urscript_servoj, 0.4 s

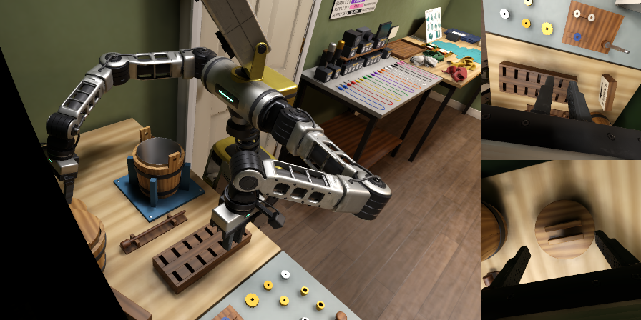R joints 90 18 -100 63 -94 70 -141, 606 -107 118, 23 3 -97, 13 -99 0, 100. L joints 104 81 -87 112 -81 104 -51, 360 380 253, 0 0 -100, 99 11 0, 22. Torso joints 466. Base. Camera 706 707 864, -55 -55 -62, -78 61 14
servoj([1.5652, 0.3206, -1.7450, 1.0943, -1.6410, 1.2225, -2.4654]) # right
rq_move(24) # right
servoj([1.8117, 1.4131, -1.5184, 1.9611, -1.4219, 1.8222, -0.8973]) # left
rq_move(204) # left
set_torso([0.466])
set_base([0.000, 0.000, 0.0000])

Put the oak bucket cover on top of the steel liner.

servoj([1.4757, 0.2560, -1.7627, 0.9452, -1.6786, 1.1245, -2.5056]) # right
